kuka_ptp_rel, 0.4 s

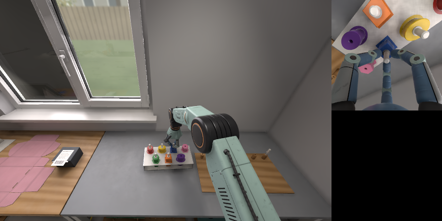R joints -16 54 65 0 56 -9, 609 180 125, -1 2 -100, 91 42 0, 22, tips 0 -20 146, 16 9 147, -16 9 146. Torso joints 310. Base. Camera 57 213 799, 81 3 -58, 4 -100 0

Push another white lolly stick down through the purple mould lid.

PTP_REL {A1 0.00, A2 -0.08, A3 0.02, A4 0.00, A5 0.07, A6 0.00}
GRIP(35.6)
SET_index({index_x 1.0, index_y 0.4, index_z 0.2})
SET_middle({middle_x -0.1, middle_y 0.5, middle_z 0.3})
